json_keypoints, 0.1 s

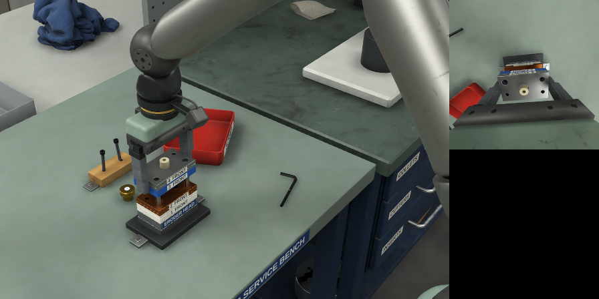R 576 10 110, 0 0 -100, 1 100 0, 92. Camera -35 583 741, 53 -63 -58, -77 -64 0
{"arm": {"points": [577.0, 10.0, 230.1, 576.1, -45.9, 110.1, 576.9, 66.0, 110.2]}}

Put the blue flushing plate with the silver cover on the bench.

{"arm": {"points": [576.9, 9.9, 239.1, 576.1, -37.6, 119.1, 576.8, 57.8, 119.2]}}
